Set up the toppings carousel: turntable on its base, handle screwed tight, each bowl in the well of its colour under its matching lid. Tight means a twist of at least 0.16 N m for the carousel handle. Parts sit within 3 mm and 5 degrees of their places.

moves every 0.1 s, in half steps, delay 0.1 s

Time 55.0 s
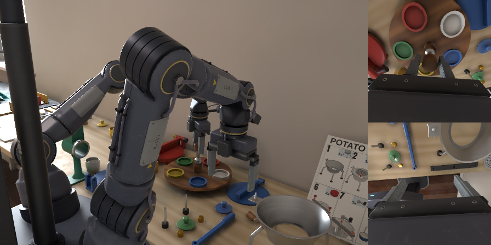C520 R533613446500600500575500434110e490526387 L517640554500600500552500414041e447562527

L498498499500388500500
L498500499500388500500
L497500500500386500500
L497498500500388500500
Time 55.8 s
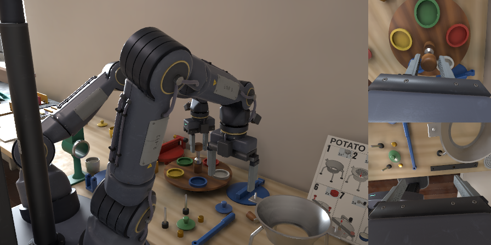C520 R533613446500600500575500434110e490526387 L517640554500600500581500559041e451559519

L497500500500386500500e507500488
L497500500500390500500
L497498500500414500500
L498498499501436498500
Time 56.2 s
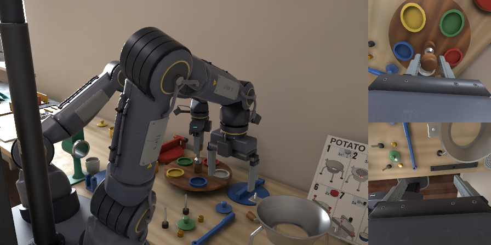C520 R533613446500600500575500434110e490526387 L517640555500600499516501599041e453559516

L497498497501466498500
L496498499500488500500
hold
L499500502500500500480
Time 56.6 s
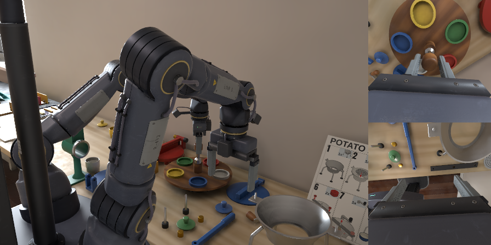C520 R533613446500600500575500434110e490526387 L517640554500600500500500600041e453559515

hold
hold
hold
hold
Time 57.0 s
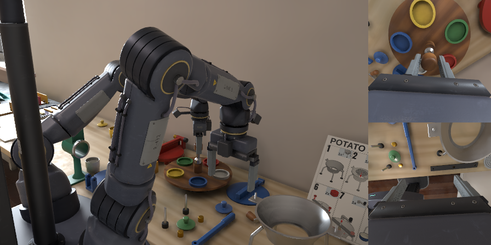C520 R533613446500600500575500434110e490526387 L518640554500600500501500600034e454559515

hold
L497498500500508500500
L497498500500546500500
L497498500501586498500
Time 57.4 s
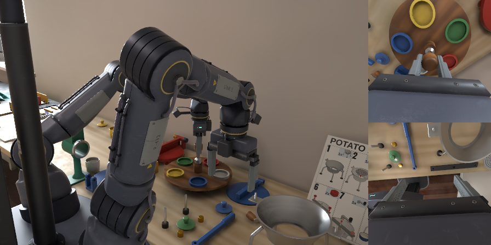C520 R533613446500600500575500434110e490526387 L518640554500600499514501599032e453559516

L497498500501604498500
L497498503500608500500
L497498503501608498500
L497498503501606498500
